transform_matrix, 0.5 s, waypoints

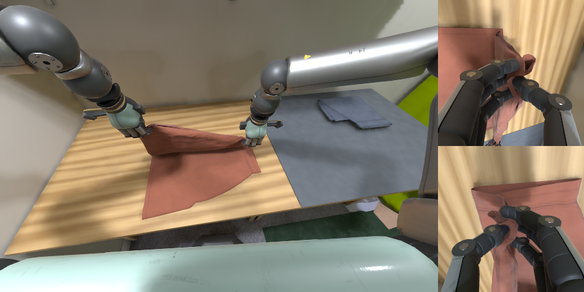R 518 -153 96, 17 2 -98, -98 -6 -17, 3, tips 0 -10 144, 23 -4 143, 0 10 147, -23 -2 145. L 493 243 213, 33 3 -94, 94 7 33, 3, tips 0 11 143, 23 1 144, 0 -10 148, -23 0 146. Base. Head -3 52. Camera 124 -4 574, 62 -3 -79, -5 -100 0
right matrix: 0.067 -0.983 0.173 0.518 -0.998 -0.064 0.021 -0.153 -0.010 -0.174 -0.985 0.096; gripper: 0.003; thumb: 0.000 -0.010 0.144; index: 0.023 -0.004 0.143; middle: 0.000 0.010 0.147; ring: -0.023 -0.002 0.145
left matrix: -0.074 0.941 0.330 0.493 0.997 0.068 0.028 0.243 0.004 0.331 -0.944 0.213; gripper: 0.003; thumb: 0.000 0.011 0.143; index: 0.023 0.001 0.144; middle: 0.000 -0.010 0.148; ring: -0.023 0.000 0.146
base: 0.000 0.000 0.000
head: -0.051 0.908

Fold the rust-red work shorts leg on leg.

right matrix: 0.065 -0.983 0.170 0.521 -0.998 -0.063 0.020 -0.153 -0.009 -0.171 -0.985 0.094; gripper: 0.000; thumb: 0.000 0.010 0.133; index: 0.023 -0.006 0.141; middle: 0.000 -0.004 0.141; ring: -0.023 -0.012 0.141
left matrix: -0.075 0.942 0.329 0.497 0.997 0.070 0.027 0.244 0.003 0.330 -0.944 0.211; gripper: 0.000; thumb: 0.000 -0.007 0.133; index: 0.023 0.007 0.140; middle: 0.000 0.005 0.141; ring: -0.023 0.010 0.141
base: -0.001 0.000 0.000
head: -0.051 0.906
